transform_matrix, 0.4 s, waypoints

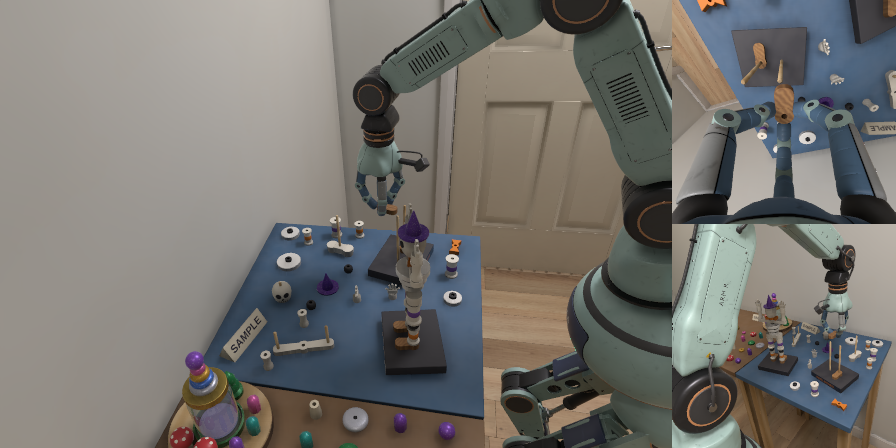R 450 -78 975, 1 0 -100, 72 69 0, 18, tips 0 -17 147, 15 9 147, -13 8 146. Base. Camera 303 760 1549, 23 -78 -59, -97 -23 -8
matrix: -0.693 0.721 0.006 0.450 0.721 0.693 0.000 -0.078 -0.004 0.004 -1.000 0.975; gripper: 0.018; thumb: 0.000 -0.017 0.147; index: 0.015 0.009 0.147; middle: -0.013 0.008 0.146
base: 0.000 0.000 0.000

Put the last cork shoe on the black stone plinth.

matrix: -0.723 0.691 0.000 0.450 0.691 0.723 0.001 -0.082 0.001 0.001 -1.000 0.976; gripper: 0.002; thumb: 0.000 -0.012 0.145; index: 0.010 0.003 0.144; middle: -0.012 0.007 0.145
